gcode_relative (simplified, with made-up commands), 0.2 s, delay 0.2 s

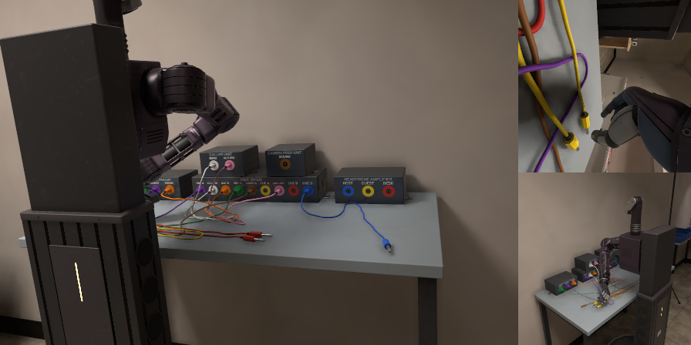R 150 216 40, 8 77 -63, -99 11 0, 15, tips 12 20 104, 13 59 106, 5 36 62, -9 34 55, -18 33 50. Base. Camera -800 -664 363, 91 36 -19, 35 -93 -8

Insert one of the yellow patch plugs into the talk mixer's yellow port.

G91 G1 X0.0 Y-0.3 Z-6.8 A0.0 B0.0 C0.0 S15.3
